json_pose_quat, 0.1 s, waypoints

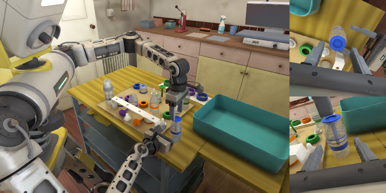R 480 73 57, 71 68 -19, 69 -72 0, 72. L 502 101 135, 2 -1 -100, -63 -77 0, 60. Base. Camera 337 -503 603, 4 85 -53, 100 -6 -2
{"right": {"position": [0.480, 0.073, 0.057], "rotation": [0.238, -0.715, -0.286, -0.592], "gripper": 0.072}, "left": {"position": [0.502, 0.101, 0.135], "rotation": [0.003, 0.941, -0.337, 0.013], "gripper": 0.060}, "base": [0.000, 0.000, 0.000]}

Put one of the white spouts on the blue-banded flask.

{"right": {"position": [0.508, 0.099, 0.055], "rotation": [0.237, -0.714, -0.285, -0.594]}, "left": {"position": [0.485, 0.106, 0.144], "rotation": [0.019, 0.894, -0.447, 0.034], "gripper": 0.057}}
